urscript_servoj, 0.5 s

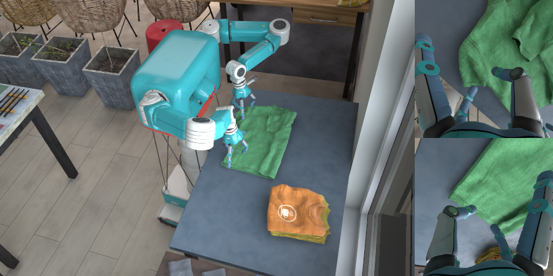R joints 105 51 -108 136 75 -59 107, 330 -152 81, 16 2 -99, 99 2 16, 40, tips 0 -27 123, 96 0 108, 0 27 123, -96 0 109. L joints 83 39 -82 141 -107 89 135, 269 111 87, 15 1 -99, 95 27 15, 40, tips 0 27 123, 96 0 109, 0 -27 123, -96 0 109. Torso joints 413. Base. Camera 791 -1125 1369, -35 57 -74, 91 41 -12
servoj([1.8270, 0.8856, -1.8872, 2.3667, 1.3100, -1.0340, 1.8658]) # right
rq_move(175) # right
set_thumb([0.000, -0.027, 0.123]) # right
set_index([0.096, 0.000, 0.108]) # right
set_middle([0.000, 0.027, 0.123]) # right
set_ring([-0.096, 0.000, 0.109]) # right
servoj([1.4547, 0.6878, -1.4330, 2.4579, -1.8666, 1.5477, 2.3519]) # left
rq_move(174) # left
set_thumb([0.000, 0.027, 0.123]) # left
set_index([0.096, 0.000, 0.109]) # left
set_middle([0.000, -0.027, 0.123]) # left
set_ring([-0.096, 0.000, 0.109]) # left
set_torso([0.413])
set_base([0.000, 0.000, 0.0000])

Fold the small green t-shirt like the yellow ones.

servoj([1.7921, 0.8737, -1.8884, 2.4130, 1.3822, -1.0276, 1.8676]) # right
set_middle([0.000, 0.026, 0.123]) # right
servoj([1.3985, 0.5925, -1.4070, 2.4497, -1.8060, 1.5524, 2.6622]) # left
set_index([0.096, 0.000, 0.108]) # left
set_middle([0.000, -0.026, 0.123]) # left
set_base([0.000, 0.000, 0.0001])
